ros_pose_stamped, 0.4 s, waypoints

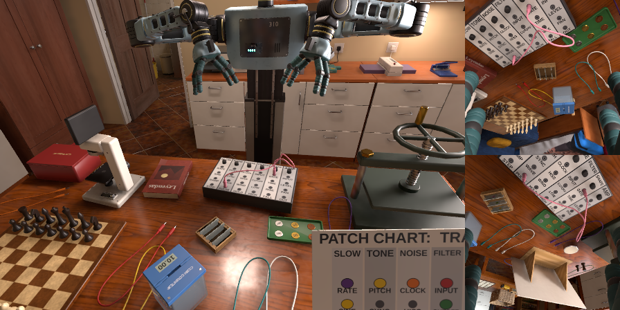R 435 -135 1146, 32 30 -90, -68 73 0, 112, tips 19 -66 131, 19 66 131, -19 66 131, -19 -66 131. L 435 136 1146, 32 -30 -90, 68 73 0, 108, tips 19 63 132, 19 -61 132, -19 -61 132, -19 62 132. Base. Camera 1206 58 1402, -82 -16 -56, -16 99 -5
right_pose: {position: {x: 0.4354, y: -0.1349, z: 1.1462}, orientation: {x: -0.357, y: 0.907, z: 0.082, w: 0.210}}
right_gripper: {position: 0.1117}
right_thumb: {thumb_x: 0.0186, thumb_y: -0.0658, thumb_z: 0.1314}
right_index: {index_x: 0.0186, index_y: 0.0663, index_z: 0.1313}
right_middle: {middle_x: -0.0186, middle_y: 0.0664, middle_z: 0.1313}
right_ring: {ring_x: -0.0186, ring_y: -0.0658, ring_z: 0.1310}
left_pose: {position: {x: 0.4352, y: 0.1364, z: 1.1463}, orientation: {x: 0.357, y: 0.906, z: -0.082, w: 0.211}}
left_gripper: {position: 0.1078}
left_thumb: {thumb_x: 0.0190, thumb_y: 0.0626, thumb_z: 0.1321}
left_index: {index_x: 0.0186, index_y: -0.0615, index_z: 0.1322}
left_middle: {middle_x: -0.0186, middle_y: -0.0615, middle_z: 0.1324}
left_ring: {ring_x: -0.0186, ring_y: 0.0617, ring_z: 0.1322}
base: {forward: 0.0000, left: 0.0000, turn_left: 0.000}

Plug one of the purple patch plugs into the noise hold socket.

right_pose: {position: {x: 0.4355, y: -0.1349, z: 1.1461}, orientation: {x: -0.357, y: 0.907, z: 0.082, w: 0.210}}
right_gripper: {position: 0.0961}
right_thumb: {thumb_x: 0.0186, thumb_y: -0.0538, thumb_z: 0.1314}
right_index: {index_x: 0.0186, index_y: 0.0543, index_z: 0.1313}
right_middle: {middle_x: -0.0186, middle_y: 0.0544, middle_z: 0.1313}
right_ring: {ring_x: -0.0186, ring_y: -0.0538, ring_z: 0.1310}
left_gripper: {position: 0.0959}
left_thumb: {thumb_x: 0.0190, thumb_y: 0.0538, thumb_z: 0.1315}
left_index: {index_x: 0.0186, index_y: -0.0543, index_z: 0.1313}
left_middle: {middle_x: -0.0186, middle_y: -0.0543, middle_z: 0.1315}
left_ring: {ring_x: -0.0186, ring_y: 0.0544, ring_z: 0.1313}
base: {forward: -0.0001, left: 0.0001, turn_left: 0.000}
